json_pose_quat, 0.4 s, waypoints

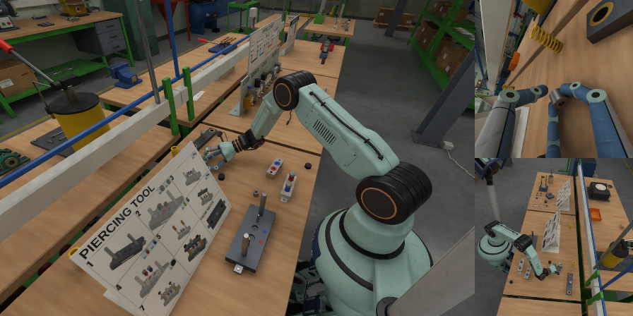R 605 -170 25, 73 57 -38, -29 -24 -93, 26, tips 0 -19 145, 19 9 146, -20 10 146. Base. Camera 212 471 704, 26 -71 -66, -93 -37 4
{"arm": {"position": [0.605, -0.170, 0.025], "rotation": [0.501, -0.748, 0.359, -0.248], "gripper": 0.026, "thumb": [0.000, -0.019, 0.145], "index": [0.019, 0.009, 0.146], "middle": [-0.020, 0.010, 0.146]}, "base": [0.000, 0.000, 0.000]}

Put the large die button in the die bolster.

{"arm": {"position": [0.607, -0.170, 0.031], "rotation": [0.443, -0.784, 0.375, -0.222], "gripper": 0.011, "index": [0.014, 0.008, 0.144], "middle": [-0.015, 0.009, 0.145]}}
